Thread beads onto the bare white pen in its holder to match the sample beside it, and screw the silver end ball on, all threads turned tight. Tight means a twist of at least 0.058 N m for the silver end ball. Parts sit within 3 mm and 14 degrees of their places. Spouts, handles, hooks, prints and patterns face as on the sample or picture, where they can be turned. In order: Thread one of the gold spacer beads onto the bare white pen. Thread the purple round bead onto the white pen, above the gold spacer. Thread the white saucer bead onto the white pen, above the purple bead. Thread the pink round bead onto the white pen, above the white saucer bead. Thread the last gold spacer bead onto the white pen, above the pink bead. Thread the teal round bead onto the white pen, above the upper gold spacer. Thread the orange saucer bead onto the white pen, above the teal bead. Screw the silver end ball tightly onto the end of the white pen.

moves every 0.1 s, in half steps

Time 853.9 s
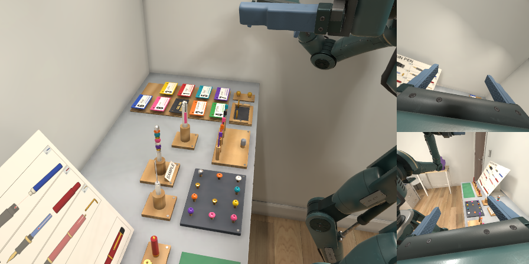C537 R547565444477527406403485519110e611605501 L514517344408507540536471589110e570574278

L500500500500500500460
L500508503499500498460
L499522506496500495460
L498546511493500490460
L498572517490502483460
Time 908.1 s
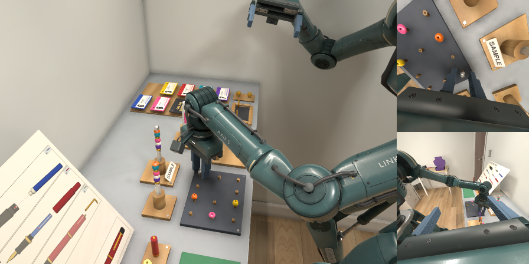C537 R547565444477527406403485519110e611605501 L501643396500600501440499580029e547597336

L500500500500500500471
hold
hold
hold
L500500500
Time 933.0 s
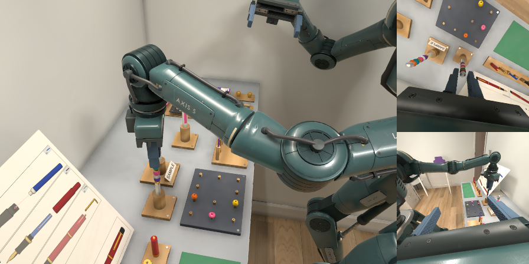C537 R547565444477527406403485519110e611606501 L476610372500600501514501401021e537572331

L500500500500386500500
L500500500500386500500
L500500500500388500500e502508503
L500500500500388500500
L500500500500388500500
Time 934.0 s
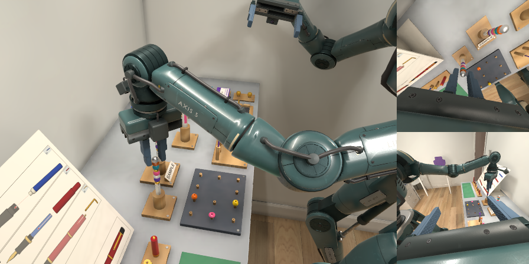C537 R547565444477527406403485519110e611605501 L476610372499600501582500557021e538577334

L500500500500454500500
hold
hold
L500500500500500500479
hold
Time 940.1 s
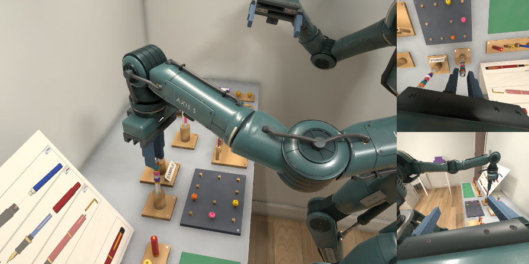C537 R547565444477527406403485519110e611605501 L476610372499600501460500408021e537571331

L501500502502390499500e498504504
L500500500499390498500
L500500500499390498500
L500500500500388500500
L500500500500388500500
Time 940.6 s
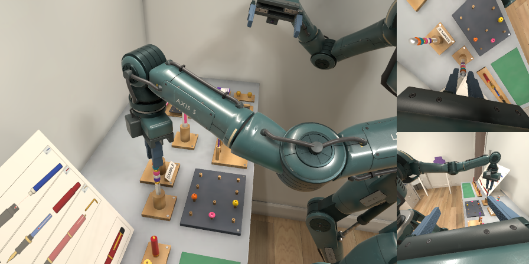C537 R547565444477527406403485519110e611605501 L476610372500600501556501417021e538573332

L500500500500388500500e501506502
L500500500500390500500
L500500500500390500500
L500500500500388500500
L500500500500388500500
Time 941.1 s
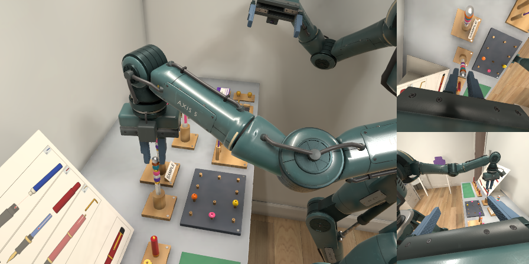C537 R547565444477527406403485519110e611605501 L476610372500600501600500503021e538576333

L500500500500390500500e501508504
L500502500500414500500
L500500500500456500500
hold
hold
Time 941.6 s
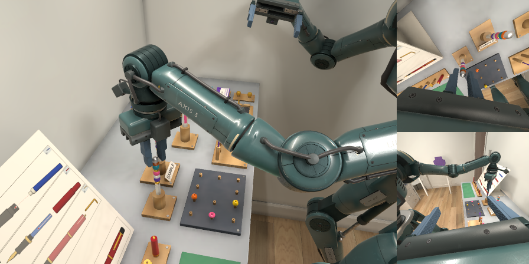C537 R547565444477527406403485519110e611605501 L476610372499600501581500559021e538577334

L500500500500500500479
hold
hold
hold
hold
hold
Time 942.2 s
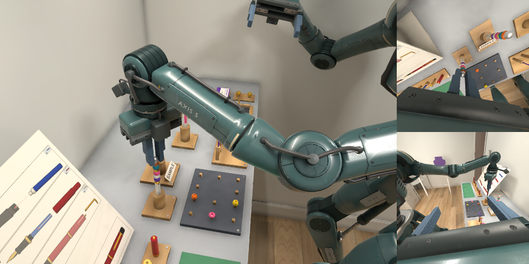C537 R547565444477527406403485519110e611605501 L476610372499600501581500559012e538577334

L500500500500524500500
L500500500500568500500
L500500500500600500500
L500500500500608500500
L500500500500610500500
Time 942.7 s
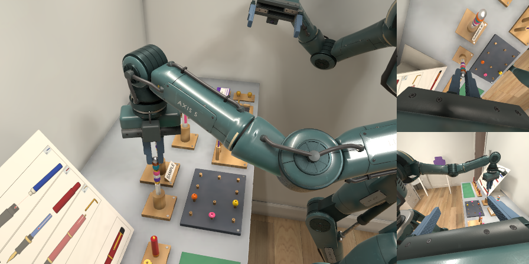C537 R547565444477527406403485519110e611605501 L476610372500600501600500502012e538576333

L500500500500612500500e498486491
L500500500500612500500
L500500500501610502500
L500500500501610502500
L500500500500610500500
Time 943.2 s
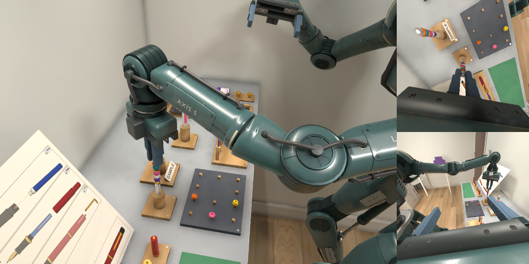C537 R547565444477527406403485519110e611605501 L476610372500600501555501416012e538573331

L500500500500610500500
L500500500500612500500e498486494
L500500500500612500500
L500500500500612500500
L500500500501610502500
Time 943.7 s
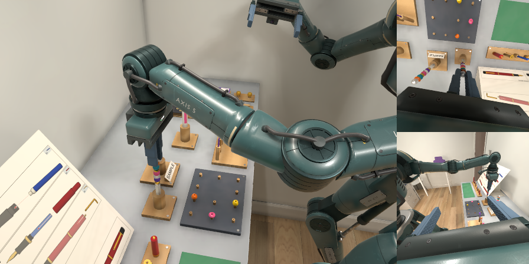C537 R547565444477527406403485519110e611605501 L476610372500600501458501409012e537570330

L500500500501610502500
L500500500500612500500
L500500500500612500500
L500500500500610500500
L500500500500610500500e499488496
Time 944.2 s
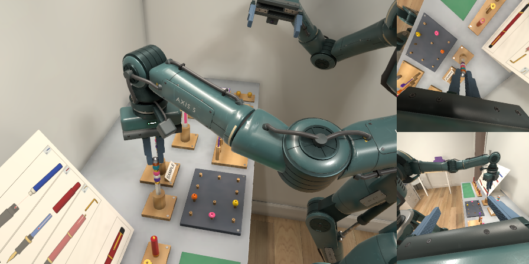C537 R547565444477527406403485519110e611605501 L476610372500600501401500487012e537569330

L500500500500612500500
L500500500500612500500
L500500500501610502500
L500500500501610502500
L500500500501612502500
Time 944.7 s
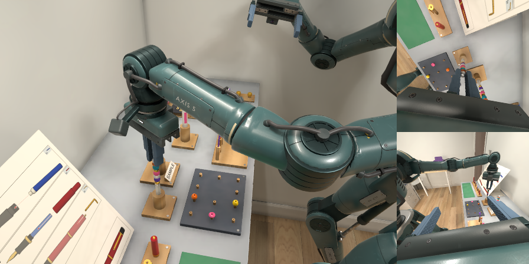C537 R547565444477527406403485519110e611605501 L476610372499600501436499577012e537568329

L500500500498612501500
L500500500498612501500e499486496
L500500500500612500500
L499500498500588500500
L499500498500544500500
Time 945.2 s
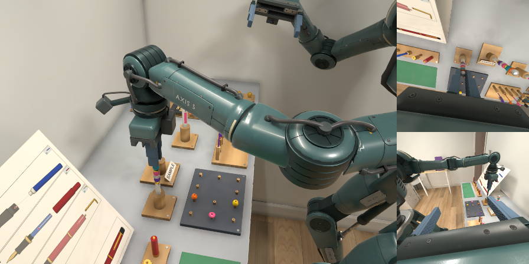C537 R547565444477527406403485519110e611605501 L476610372499600501526499597013e537565328

hold
L500500500
hold
L500500500500500500510
L500500500500502500509
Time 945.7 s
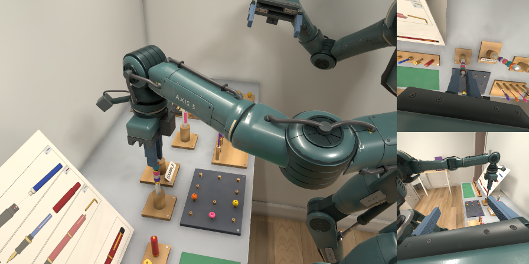C537 R547565444477527406403485519110e611605501 L476610372499600501531499595020e537565328

hold
hold
L500500500500474500500
L500500500500432500500
L500500500500400500500
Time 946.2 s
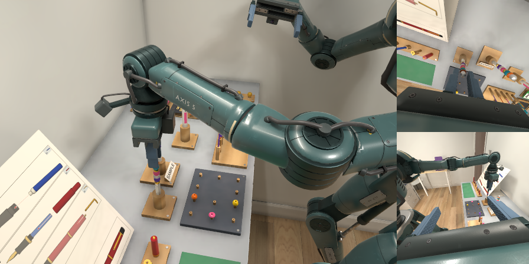C537 R547565444477527406403485519110e611605501 L476610372499600501500499600021e537566328

L500500500500388500500
L501500502500386500500
L500500500500388500500
L500500500502388499500e498500501
L500500500502388499500
